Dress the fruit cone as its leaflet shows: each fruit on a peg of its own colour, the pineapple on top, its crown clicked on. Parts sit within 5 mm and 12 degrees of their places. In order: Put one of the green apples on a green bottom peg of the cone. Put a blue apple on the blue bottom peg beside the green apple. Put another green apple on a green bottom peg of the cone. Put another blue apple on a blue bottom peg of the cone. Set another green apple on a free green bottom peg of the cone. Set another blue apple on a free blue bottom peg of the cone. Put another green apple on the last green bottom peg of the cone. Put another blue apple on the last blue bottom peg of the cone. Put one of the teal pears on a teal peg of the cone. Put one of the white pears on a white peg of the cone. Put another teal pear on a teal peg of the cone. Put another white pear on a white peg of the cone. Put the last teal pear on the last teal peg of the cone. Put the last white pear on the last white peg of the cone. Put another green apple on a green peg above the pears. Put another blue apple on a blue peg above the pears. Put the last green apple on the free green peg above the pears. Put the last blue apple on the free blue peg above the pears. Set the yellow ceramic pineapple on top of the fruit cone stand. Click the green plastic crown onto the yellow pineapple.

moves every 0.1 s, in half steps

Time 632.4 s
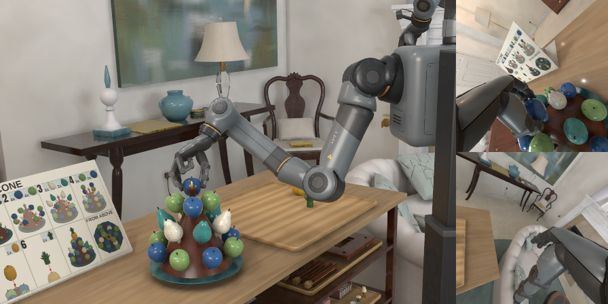C513 R655533725501600500496500600096t517487622i529606623m506607625r482607621e735520675 L472606610505588452600492496042t517485624i526425625m506426625r486457556e560602590

L502528485
L501526487
L501524489
L500514494
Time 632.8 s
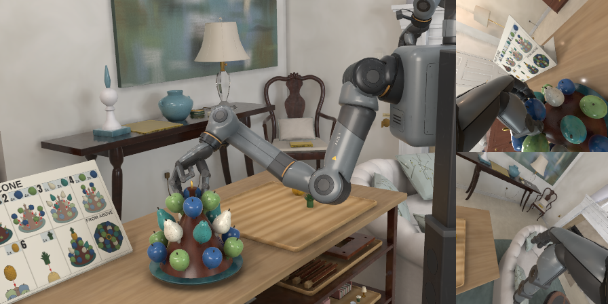C513 R655533725501600500495500600096t517487622i529606623m506607625r482607621e735520675 L472610607505588452600493497042t517485623i526425625m506426625r486457556e563603588

hold
hold
Lt501487499i500506499m500506499
L500502500500502500500t500496500i500502500m500502500
L500502500499504498500t500501500i500499500m500499500
